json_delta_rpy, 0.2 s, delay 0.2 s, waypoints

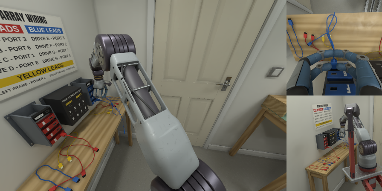R 988 -58 1004, 7 4 -100, -64 77 -1, 0, tips 19 -7 132, 18 5 132, -18 13 130, -18 -15 131. Base. Camera 277 132 1414, 65 -56 -51, -65 -76 0

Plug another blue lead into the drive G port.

{"arm": {"position": {"x": 2.7, "y": 2.0, "z": -0.7}, "rotation": {"roll": 0.0, "pitch": -0.2, "yaw": -0.2}, "thumb": {"thumb_x": -0.4, "thumb_y": 15.6, "thumb_z": -12.9}, "index": {"index_x": 0.0, "index_y": -24.1, "index_z": -19.5}, "middle": {"middle_x": 0.0, "middle_y": -22.0, "middle_z": -14.0}, "ring": {"ring_x": 0.0, "ring_y": 24.6, "ring_z": -16.9}}, "base": {"forward": 0.0, "left": -0.1, "turn_left": -0.1}}
